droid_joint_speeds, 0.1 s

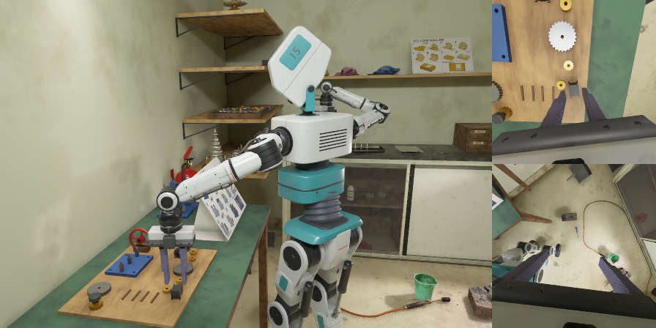R joints 168 83 -135 118 -66 115 -143, 300 -400 339, 0 0 -100, 0 -100 0, 128. L joints 82 141 -108 89 -82 68 -94, -32 688 71, 0 0 -100, -63 -77 0, 41. Torso joints 391. Base. Camera -910 1092 659, 77 -60 -24, -62 -79 -2

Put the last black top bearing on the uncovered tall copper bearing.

[0.00, 0.00, 0.00, 0.00, 0.00, 0.00, 0.00, 0.00, 0.13, -0.08, -0.26, -0.09, -0.05, -0.18, -0.01, 0.68, 0.000, 0.000, 0.000, 0.00]
